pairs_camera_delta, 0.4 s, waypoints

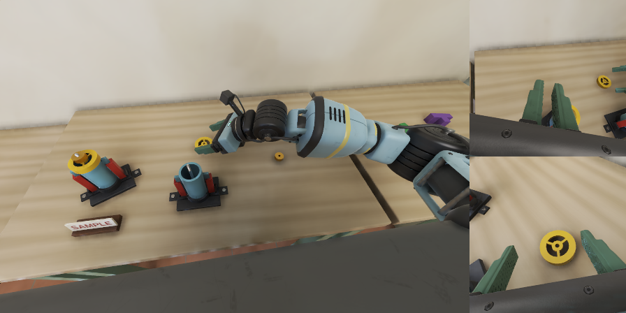R -81 -53 521, -76 12 63, 35 -75 56, 86. L -418 -77 291, 25 -31 92, 96 24 -17, 13. Base. Head -8 54. Camera 446, 0 -59 -81

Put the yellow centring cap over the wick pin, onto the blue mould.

R: position x=+4 y=+6 z=+14 rotation rx=+1.3 ry=-1.3 rz=+2.5 | L: position x=+0 y=+0 z=+0 | base forward=+0 left=+0 turn_left=+0.0 | head pan=+0.1 tilt=-0.1
